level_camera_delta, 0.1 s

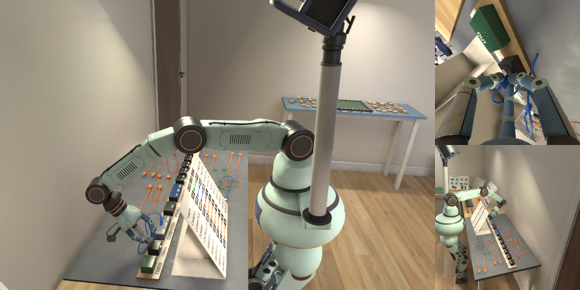R -206 778 906, 64 77 -1, -34 30 89, 9, tips 0 -15 146, 9 5 144, -8 9 145. Base. Camera 843, 2 41 91, 100 -4 0

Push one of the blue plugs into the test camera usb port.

R501499500500500498492t500510495i492496495m509491494 B500500500
